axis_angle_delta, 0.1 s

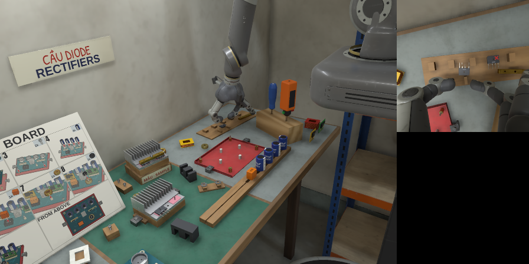R 595 -177 48, 24 -8 -97, -32 -95 0, 29, tips 0 -28 158, 30 125 157, 0 25 160, -30 125 157. Base. Camera -41 796 570, 56 -70 -44, -80 -60 -7

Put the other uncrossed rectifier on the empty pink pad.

position: 0.1 0.0 -0.2; rotation: -0.43 -0.22 0.88 0.2; gripper: 3.0; thumb: 0.0 0.0 0.0; index: 0.0 0.0 0.0; middle: 0.0 0.0 0.0; ring: 0.0 0.0 0.0
base: 0.0 0.0 0.0
